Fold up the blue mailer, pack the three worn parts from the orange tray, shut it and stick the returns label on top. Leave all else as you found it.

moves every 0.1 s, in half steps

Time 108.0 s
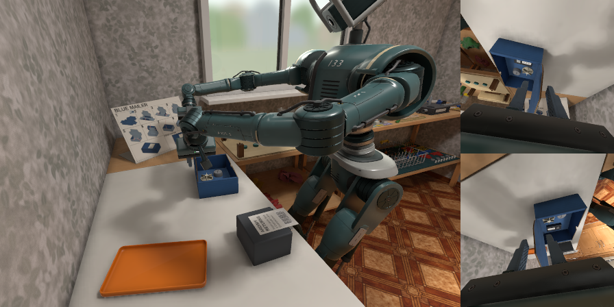C523 R456589500512580441598500521036e522536552 L470587426488580559402500480036e540537354

R501502496
R500500500 L500500500
hold
R500500500500500500464 L500500500500500500464
R500500500
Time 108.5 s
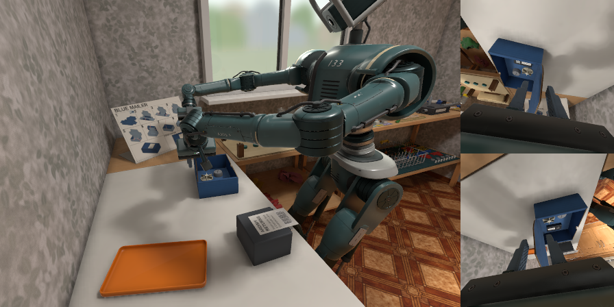C523 R456589499512580441598500521036e522536552 L470587426487580559402500479036e540537354

hold
hold
hold
hold
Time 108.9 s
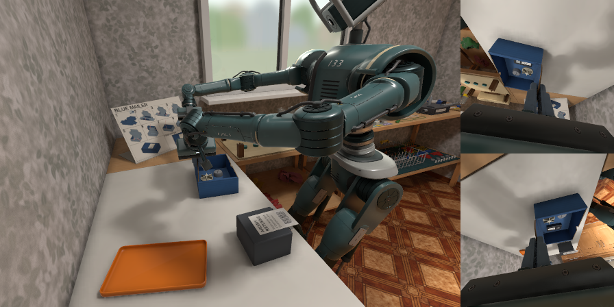C523 R456589499513580441598500521002e522536552 L470587426487580559402500479003e540537354

hold
hold
R500500500500504503500 L503500500499496499500
R510500501499524504500e531492549 L510502504499476501500e514484478
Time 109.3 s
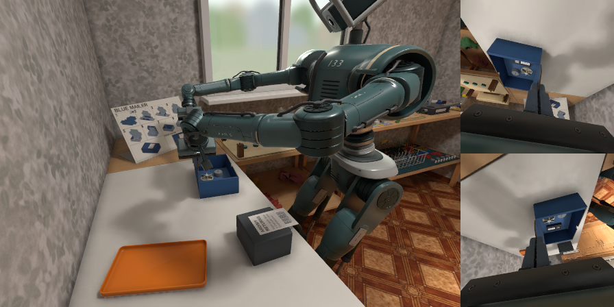C523 R456589499513580441598499521002e522536552 L470587426486580559402499479002e541537354

R521500503496546507500 L520502507499454504500e522468463
R527500503496556507500 L528502511499444504500e523466465
R527500500496556507500 L529504512499444504500e517482478
R524502497495556509500 L525506514502444504500e512514489
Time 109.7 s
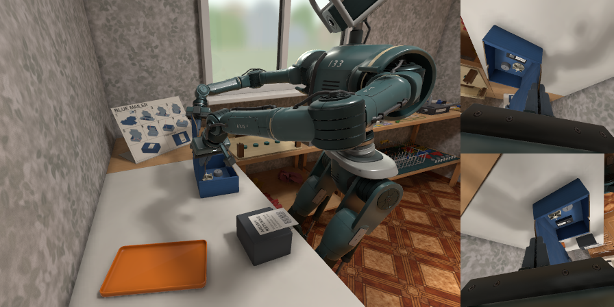C523 R461589500487579440599504484002e534534568 L475587428462578550416494446002e546532346

R527502494493558507500 L522506514500442506500e507538498
R525502493493556507500 L519506517502442504500e497546513
R524502491492552506500 L515508516503444505500
R523504489492550506500e528508517 L514508518503446505500
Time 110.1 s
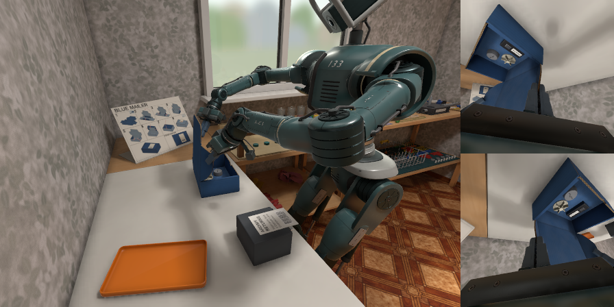C523 R467590498460575448584507446002e544531576 L479587432441574532445492417002e546540348

R523506486490550505500e523526513 L511508518505446507500
R522508484490550505500e516544503 L511508521505446507500
R520510483490552505500e505550494 L510508522506444508500
R519510482488556505500 L509508524508444509500
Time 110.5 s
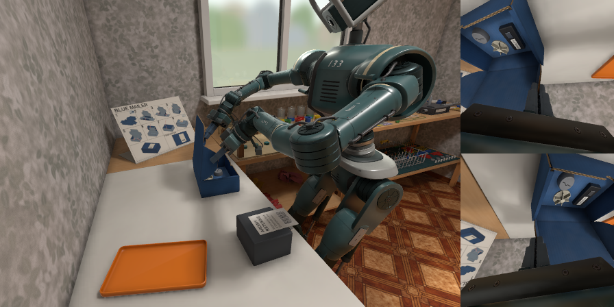C523 R471590496441570461561507421002e548539577 L482588435429569512477492403002e540548359

R517512481486556507500 L507510525511442512500
R516516482487554512500 L507514525510446516500
R521526489484542524500 L516522522505460531500
R527536497485526538500 L522532517500474543500e503544554
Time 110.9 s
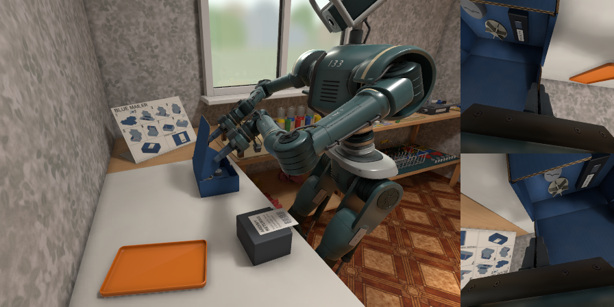C523 R475592492422560481524500403002e546551572 L484590440421560485517498402002e537558375

R527544503487512548500 L526540513496488550500e510540540
R524546506492506549500 L525542508493496550500e513538533
R517534505496502534500 L519532506496500534500
L509516502499500513500
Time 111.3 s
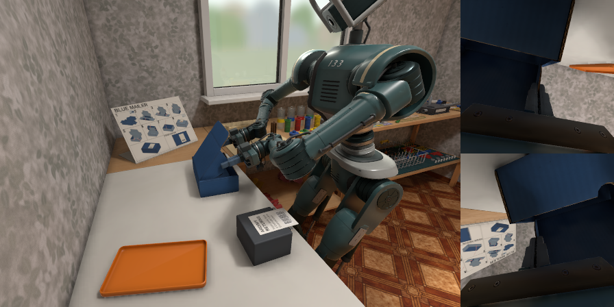C523 R481599493405525482517495402002e554562571 L489597442406525476525502403002e539565383

hold
R497506500
R497508500504500498540
R497508500505500497540
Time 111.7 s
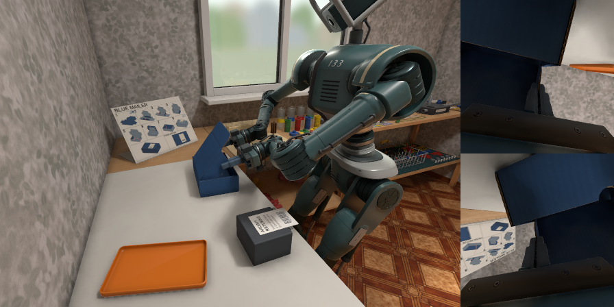C523 R481599493405524482517495402004e554562571 L489597442406525476526503403002e539566383

R497506500504502496540
R497502500501502499540
R499502501500500500534
hold
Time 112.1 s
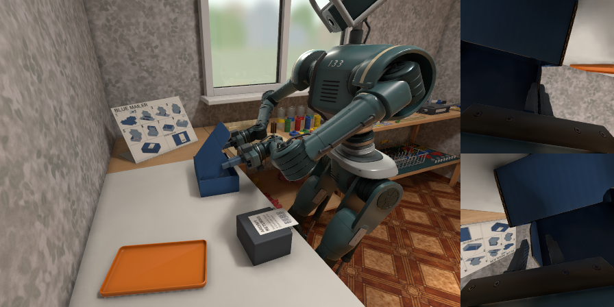C523 R481600492405526483517496401039e554562570 L490597442406525476525503403002e539566383

hold
hold
R501500501503500500500
R530488508508496497500
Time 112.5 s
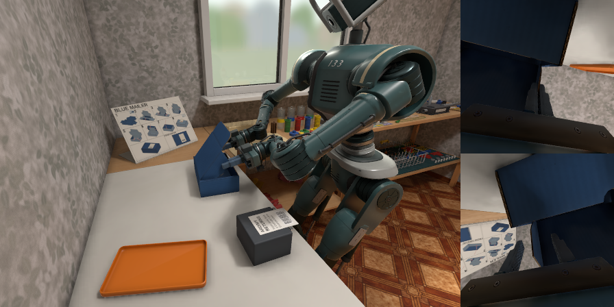C523 R481600493405526483517497401056e554562571 L490597442406525476525503403002e539566383

R563474519515488492500e522450538
R554472526530478484500
R513476528544468480500
R486480528551462476500
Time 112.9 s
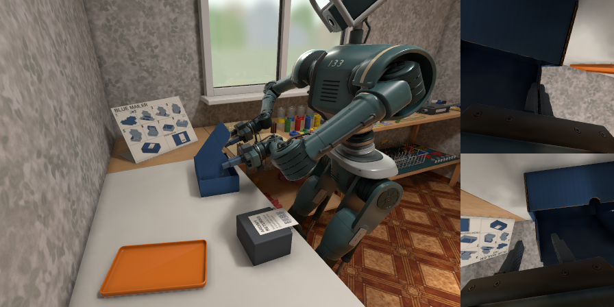C523 R490596497410537477528511405056e558549579 L490597443406525477525503403002e539566383

R479478530552462474500
R482478529552462474500
R482478529554462475500
R483480531552462474500
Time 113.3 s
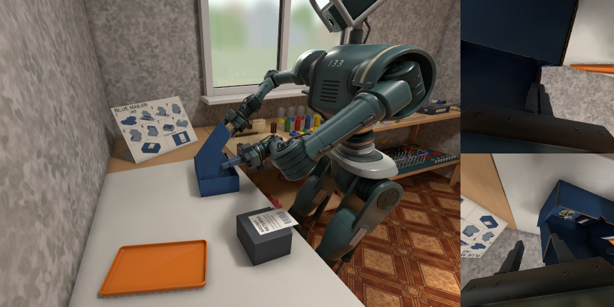C523 R485591504428565474560538430056e558536583 L490597443406525476525503403002e539566383

R482480532552462474500
R483478531552460474500
R486474525552458474500
R494450498545458473500
